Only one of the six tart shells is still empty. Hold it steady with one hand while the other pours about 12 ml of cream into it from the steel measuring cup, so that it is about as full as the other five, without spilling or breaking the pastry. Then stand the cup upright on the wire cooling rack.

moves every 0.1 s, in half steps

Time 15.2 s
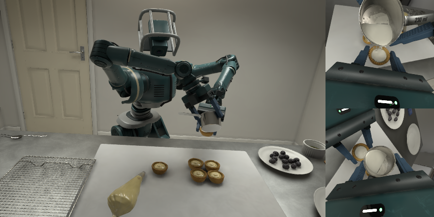C521 R551588451554579473564440453078e447535471 L550602457471549418406500534057e595554568

R500506497517500501500
R498506496523500500500
R500504497523500500500
R500500497518500499500
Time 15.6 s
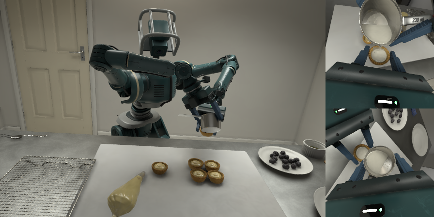C521 R551589451554583485565447445078e447539468 L550602457471549418406500534057e595554568

R501498496516500500500
R499496494514500501500
R501496493514500501500
R501494493516500500500
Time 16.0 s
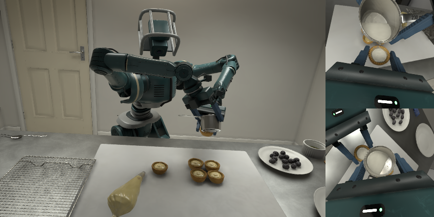C521 R551588450554584494565454439078e448542466 L550602457471549418406500534057e595554568

R501496493518500499500
R501496493518500499500
R501496493516500500500
R501496493514500501500
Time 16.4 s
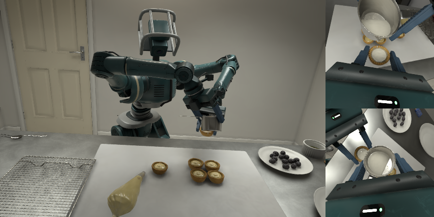C521 R551588448555584504565461435078e449545465 L550602457471549418406500534057e595554568

R499496494512500501500
R500498497507502501500
hold
hold
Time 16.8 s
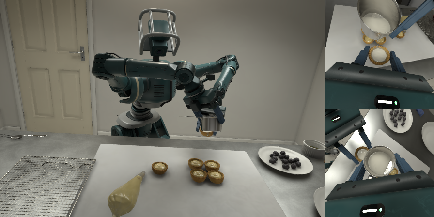C521 R551587447554583510564466431078e450545464 L550602457471549418406500534057e595554568

hold
hold
hold
hold
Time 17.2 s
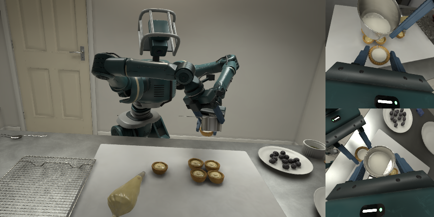C521 R551587447554583510564466431078e450545464 L550602457471549418406500534057e595554568

hold
hold
hold
hold
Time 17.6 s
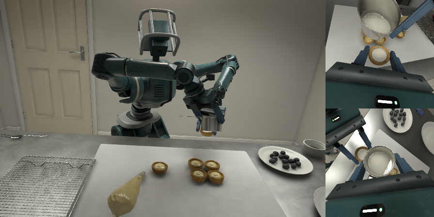C521 R551587447554583510564466431078e450545464 L550602457471549418406500534057e595554568

R499496492507500501500
R495492483514500501500
R495488471524500501500
R491484463530500501500
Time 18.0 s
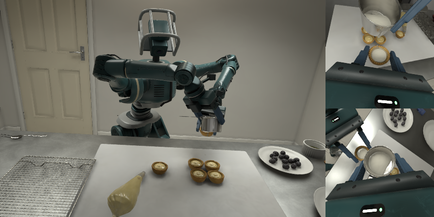C521 R550586444554582518565473428078e452547463 L550602457471549418406500534057e595554568

R484482455536502500500
R474484455534506499500
R452492455527516498500
R426498458518526496500
